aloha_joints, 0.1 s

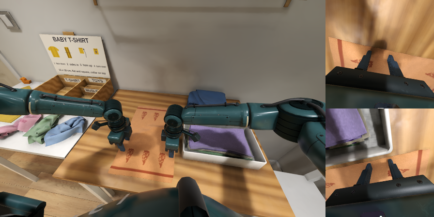R joints 82 9 -105 90 82 -74 -8, 404 24 794, 0 0 -100, -100 -3 1, 47. L joints 91 54 -118 112 79 -65 -28, 397 241 794, 0 0 -100, 100 2 0, 47. Torso joints 363. Base. Head 10 42. Camera 110 14 1298, 73 13 -67, 17 -99 0
[1.583, 0.935, -2.051, 1.961, 1.383, -1.136, -0.482, 0.43, 1.429, 0.154, -1.840, 1.575, 1.429, -1.289, -0.136, 0.42, 0.363, 0.000, 0.000, 0.000, 0.173, 0.732]

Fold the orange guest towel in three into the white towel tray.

[1.580, 0.936, -2.051, 1.957, 1.383, -1.130, -0.486, 0.40, 1.427, 0.153, -1.841, 1.574, 1.429, -1.288, -0.136, 0.40, 0.362, 0.000, 0.000, 0.000, 0.171, 0.730]
